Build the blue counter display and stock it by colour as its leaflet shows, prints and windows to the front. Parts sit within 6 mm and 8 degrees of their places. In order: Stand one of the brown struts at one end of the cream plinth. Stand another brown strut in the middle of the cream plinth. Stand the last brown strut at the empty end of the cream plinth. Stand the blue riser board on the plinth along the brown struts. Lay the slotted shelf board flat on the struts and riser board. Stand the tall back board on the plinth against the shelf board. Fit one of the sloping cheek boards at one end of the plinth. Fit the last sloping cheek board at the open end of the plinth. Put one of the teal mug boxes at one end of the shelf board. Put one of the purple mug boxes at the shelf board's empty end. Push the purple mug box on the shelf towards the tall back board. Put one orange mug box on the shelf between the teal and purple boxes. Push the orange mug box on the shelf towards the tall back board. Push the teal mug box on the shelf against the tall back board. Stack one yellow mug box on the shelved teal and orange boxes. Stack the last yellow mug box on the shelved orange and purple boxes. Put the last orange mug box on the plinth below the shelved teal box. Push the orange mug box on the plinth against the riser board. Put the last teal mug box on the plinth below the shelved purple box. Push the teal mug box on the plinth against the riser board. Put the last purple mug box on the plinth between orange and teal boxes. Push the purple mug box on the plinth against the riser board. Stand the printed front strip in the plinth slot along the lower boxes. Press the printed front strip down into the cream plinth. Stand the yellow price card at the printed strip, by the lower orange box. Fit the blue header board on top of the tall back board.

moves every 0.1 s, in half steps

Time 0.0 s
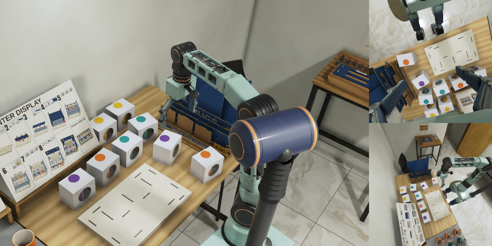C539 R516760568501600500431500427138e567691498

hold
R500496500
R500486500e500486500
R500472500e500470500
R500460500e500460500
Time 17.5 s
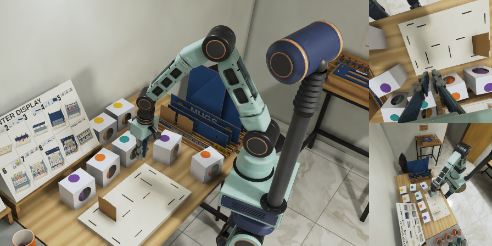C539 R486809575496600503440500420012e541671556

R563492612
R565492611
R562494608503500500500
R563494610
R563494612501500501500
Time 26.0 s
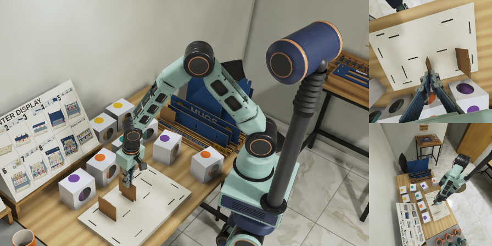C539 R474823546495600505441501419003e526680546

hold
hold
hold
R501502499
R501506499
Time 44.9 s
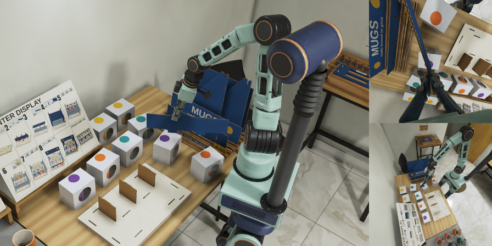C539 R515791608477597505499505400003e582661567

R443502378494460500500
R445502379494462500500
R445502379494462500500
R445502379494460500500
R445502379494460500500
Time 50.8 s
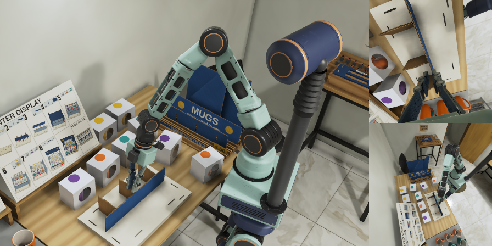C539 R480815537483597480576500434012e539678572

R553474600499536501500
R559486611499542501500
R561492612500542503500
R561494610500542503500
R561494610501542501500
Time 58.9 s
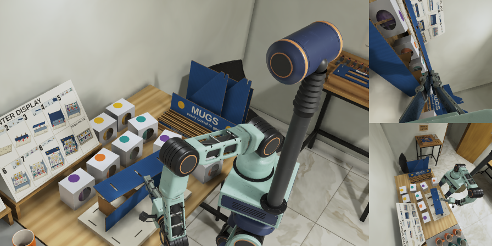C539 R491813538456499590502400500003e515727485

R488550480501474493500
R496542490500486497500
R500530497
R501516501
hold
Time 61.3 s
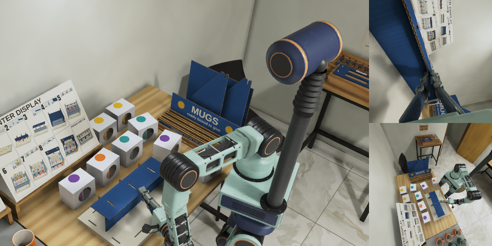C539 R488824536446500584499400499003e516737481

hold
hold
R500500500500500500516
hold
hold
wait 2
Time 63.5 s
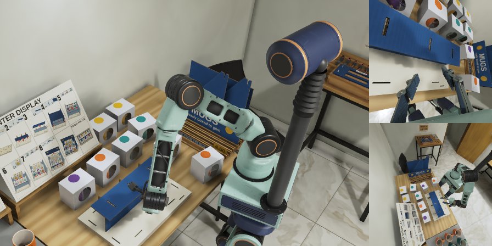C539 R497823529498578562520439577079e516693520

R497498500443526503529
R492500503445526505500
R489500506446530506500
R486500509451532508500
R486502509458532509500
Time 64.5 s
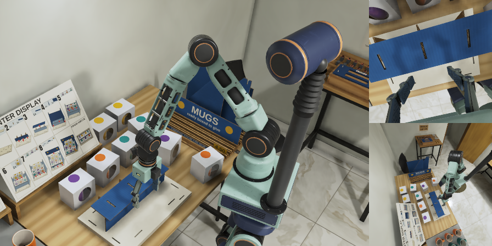C539 R492824533501600501559499581101e529680561

R485500513
R483500512
R486500511
R486500511
R487500510
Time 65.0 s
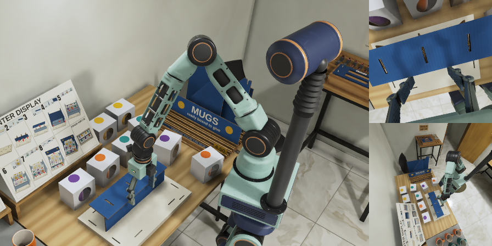C539 R487824536501600500559499581100e529682564

R489500509
R490500507
R493500504
hold
hold
hold
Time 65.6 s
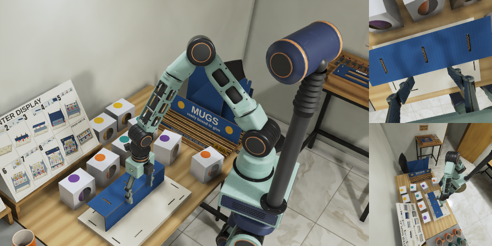C539 R486824537502600501559499581101e528683565

R513482496501502501500
R527464493501506501500
R543448516499522501500
R551442550499538501500
R557442579497550503500
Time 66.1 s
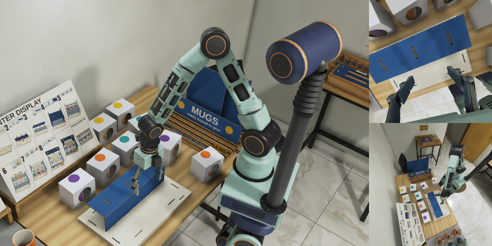C539 R494814541500600501571500570101e541673564

R558446593497558503460
R556448600496562504460
R555452601494562503460
R555454601494560503460
R555454601494560506460
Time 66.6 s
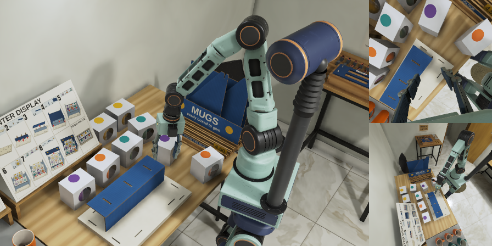C539 R509800568494600498598506520060e568662562

R555452604493562507460
R555452604493560507468
R554454605490560507500
R554456608490560507500
R552460610489560509500
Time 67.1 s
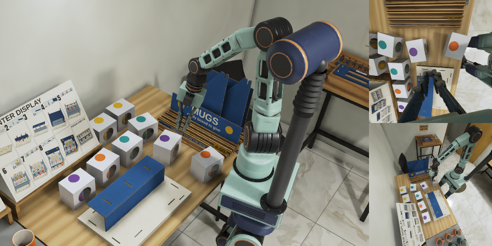C539 R524787596484599495591513461013e580658554

R549462610489560509500
R548462611487560507500
R548464614487560507500
R548466614487560507500
R548466611487560507500e526514551
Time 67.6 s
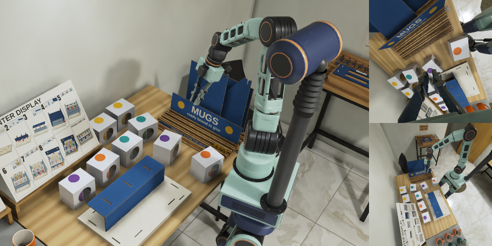C539 R537777627473596495554511416013e586660564

R548468611489558509500
R549468613490558507500
R545468611490560507500
R545466611490562507500
R546470610492562506500
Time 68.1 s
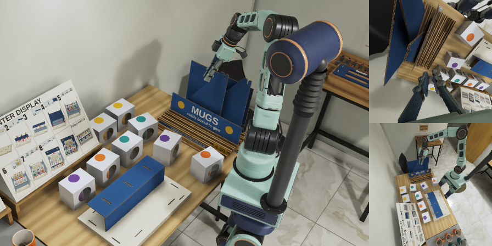C539 R550767658465594502499502400013e591666578

R551474608493562504500
R559486594493562501500
R566502576493558501500
R561526549496550501500
R550546523497536500500
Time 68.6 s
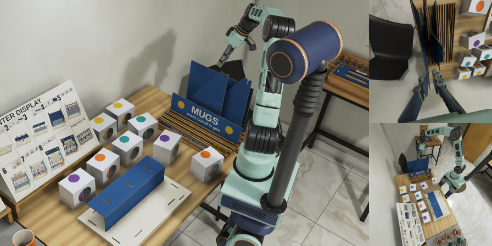C539 R566766681468594514447494415013e593672588

R527544507499520499500
R507532501501506499500
R500518500
R499506499
hold
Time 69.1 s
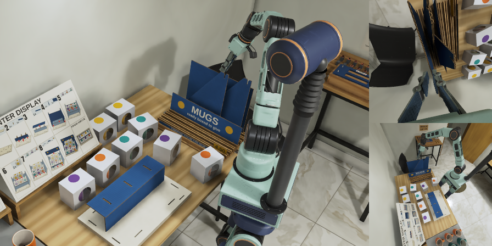C539 R569774682470594516440495420013e593673590

R500500500
hold
hold
R499514499
R499530496
R496538496
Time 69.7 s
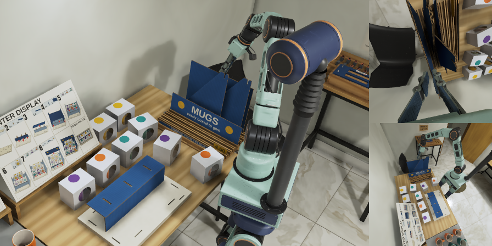C539 R569777681470594516440495420013e594674590

R499536499
R499532499
R499526499
R499514499
hold
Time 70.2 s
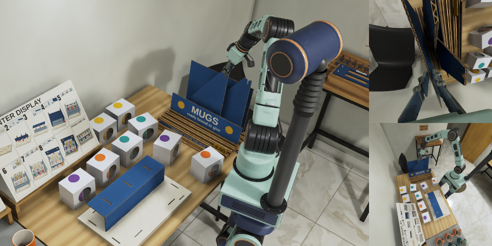C539 R569784681470594517440495420013e594676593

hold
R501500499500500500487
hold
R500500500
hold
hold
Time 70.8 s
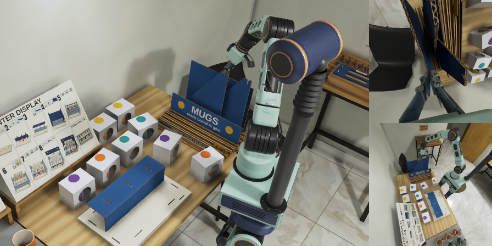C539 R569785681470594517440495420003e594676593

hold
hold
hold
R501478501
R501456501
R503438503501500496500
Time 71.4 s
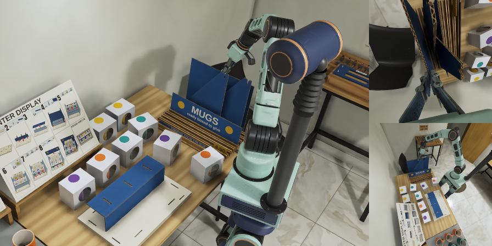C539 R569780681470594516440495420003e594675591

R503428503504502490500
R501406499507502479500
R499384493508504469500
R494374483512506462500
R487374473514508460500
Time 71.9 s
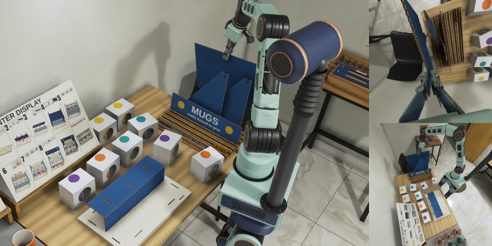C539 R569753680492597524439515422003e584666578

R480380461515512462500
R471384452518514464500
R457394444519516471500
R446402436521518476500
R433416426521520484500
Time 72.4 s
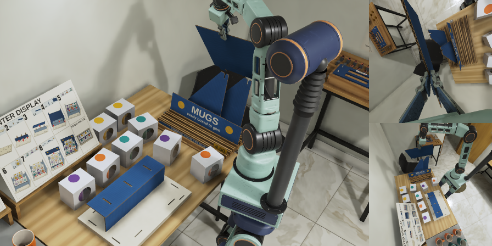C539 R560722666525588540438546437003e577659558

R423432422520522491500
R416454418517524500500
R409474413516524507500
R407496409513526513500
R406512408510528518500
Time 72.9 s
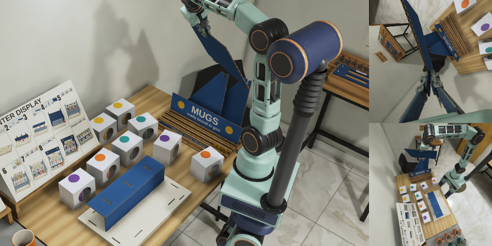C539 R536710643534581548425554461003e575658549

R408528411507528521500
R411536408506528523500
R413542406507528524500
R417546405507530524500
R420550408505530524500e477506509
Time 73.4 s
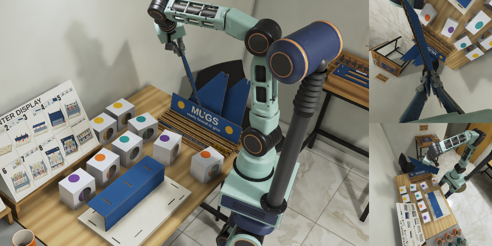C539 R512720617530584546408539489003e571658547

R421552409503530523500
R421552409503532523500
R418552409503530523500
R418552409503532523500
R417552410500534523500
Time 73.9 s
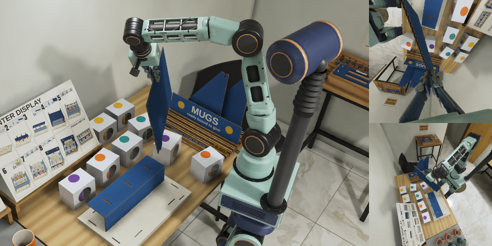C539 R490734592525587542403519518003e559661550

R417552413500532523500
R420554413500532523500
R423556410499532521500
R425560410496532518500e434536499
R437566413493528513500
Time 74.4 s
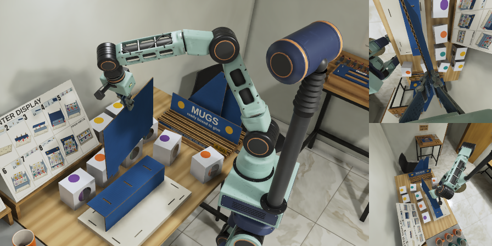C539 R469749568520591535412501547003e541669550

R451568421493524507500
R467566437493518504500
R481564456494510503500
R493556482497504503500
R499548496499502501500
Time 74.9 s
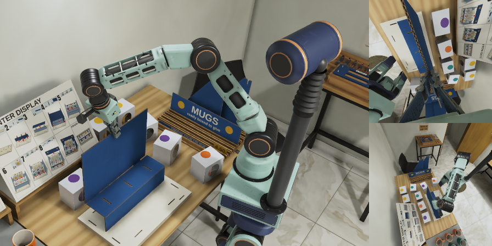C539 R460767553521594528419500559003e529677548

R500544500
R500542500
R500538500
R501530501
R500518503e494506509
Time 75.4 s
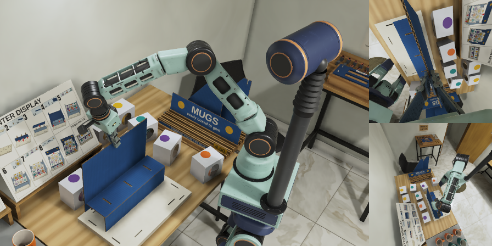C539 R461778553521594528419500559003e526680548

hold
hold
hold
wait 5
R501500499
R507502499
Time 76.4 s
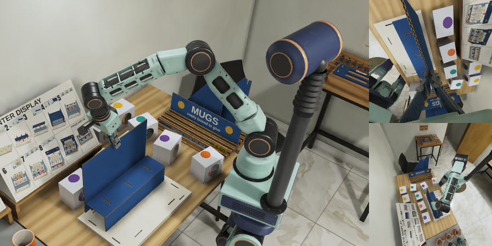C539 R461779553521594528419500559003e526680549

R510504498500502500500
R507504499
R503506500
R500508500
R500508500
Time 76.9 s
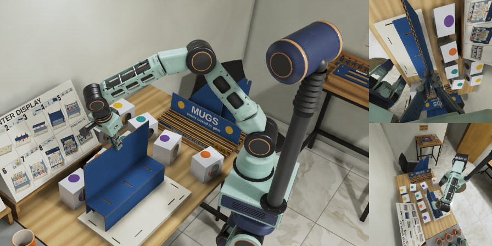C539 R462781553521594528420500560003e526680549

R501508499
R501510499
R500510500
R500510500
R500510500
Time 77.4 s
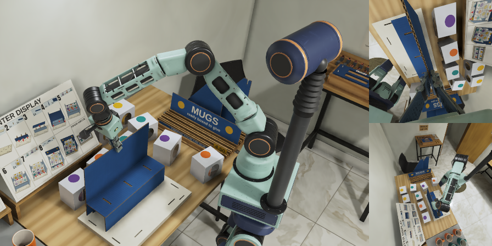C539 R462783553521594528420500560003e526681549

R500512500
R500510500
R500508500
R500506500
hold
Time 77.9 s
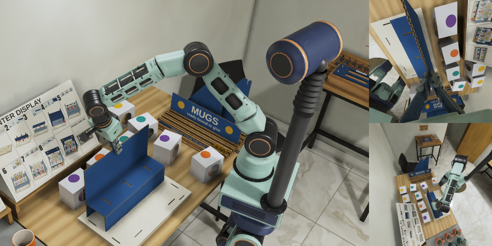C539 R462785552521594529420500560003e525682549

R500500500500500500500
R500500503
hold
hold
hold
hold
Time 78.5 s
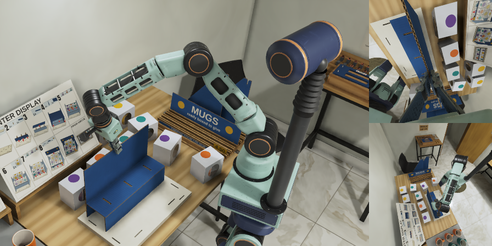C539 R462785553521594528420500560003e525682549

R501500501500500500510
R501500501500500500506
hold
R500500500
hold
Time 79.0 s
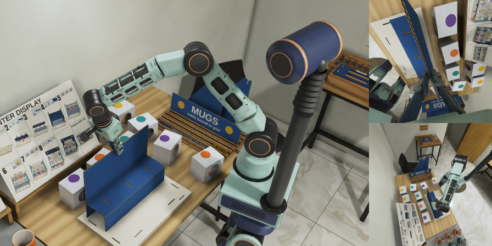C539 R462785553521594528420500560012e525681549

R497486497
R493466490
R497452492499504501500
R507448504499508501500
R529452531497516503500
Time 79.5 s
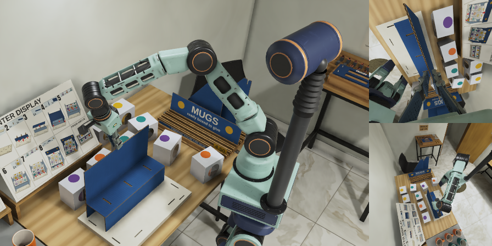C539 R462776552521594527422500562012e528679548

R556462560499526504500
R576470580497532506500
R583476587497534506500
R583480592499536507500
R582482591497536509500
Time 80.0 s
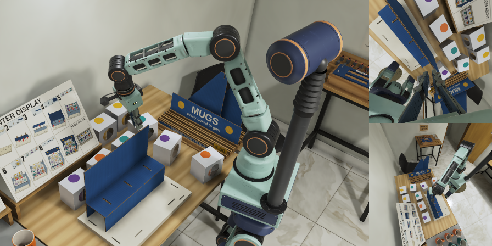C539 R481768573522596519443497582012e547667553

R584480591497536509500
R584480591499534507500
R583482592499534507500
R583484592497534509500
R583482592497534509500
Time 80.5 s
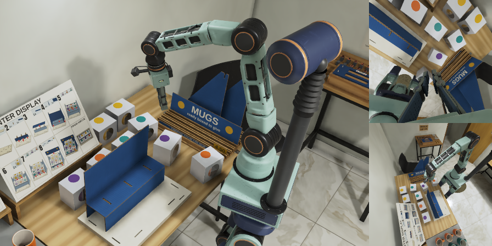C539 R502763596518598510471496595012e563661553

R586482592499536507500
R586482592499536507500
R584482594497534509500e527498521
R584482594497534509500
R586484592499534507500
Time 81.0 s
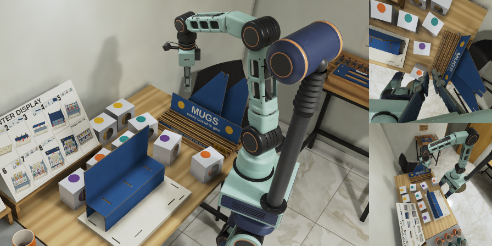C539 R528758623511599501508499600012e571660558

R582484591499534507500
R584484591499534507500
R586484592499536507500
R586484592500536508500
R582490588499534507500
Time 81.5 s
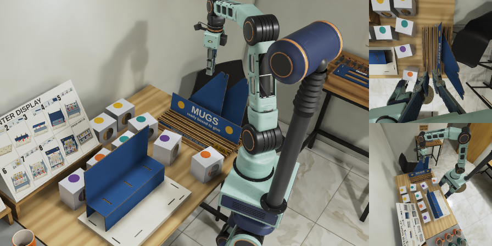C539 R551754649502600496540503591012e574663569

R579494585500532506500
R566508573501528504500
R547524552500520503500
R526532528500512503500e510516530
R510532513e509506511
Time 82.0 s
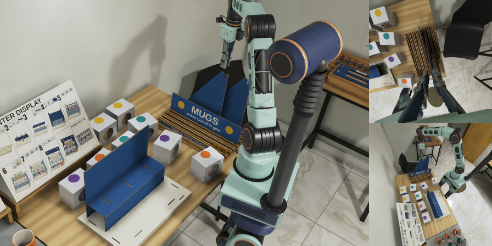C539 R567757665497600495560506580012e576670583

R501520501e501500501
R497510497501500499500e500500497
hold
R500500500
hold
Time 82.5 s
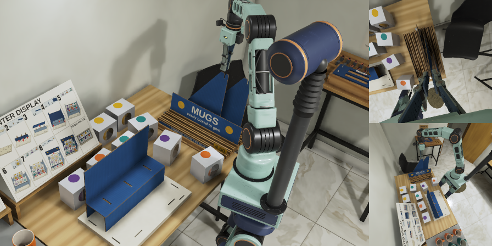C539 R567760665497600496560505580012e576670583

hold
R500516500
R499532499
R499540499
R499538499
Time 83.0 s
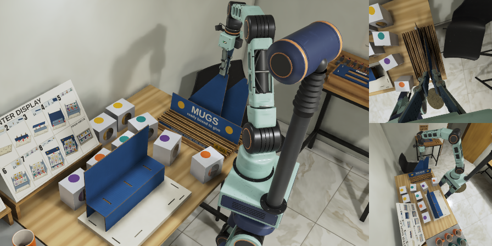C539 R567767665497600496560505580012e576671585

R499534499
R499530499
R500516500
R500506500
hold
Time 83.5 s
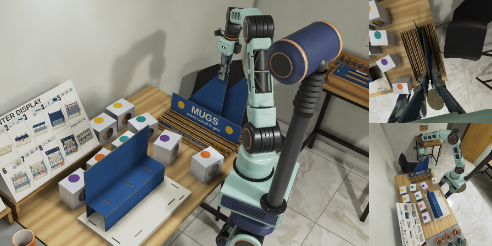C539 R567772665497600496560505580012e575672586

R500500500500500500488
hold
hold
hold
hold
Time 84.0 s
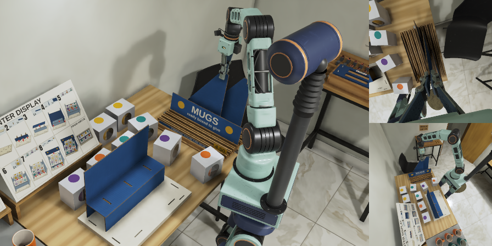C539 R567772665497600496560505580003e575672586

hold
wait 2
R500478500
R501458501
R500448500503500500500
R496444499
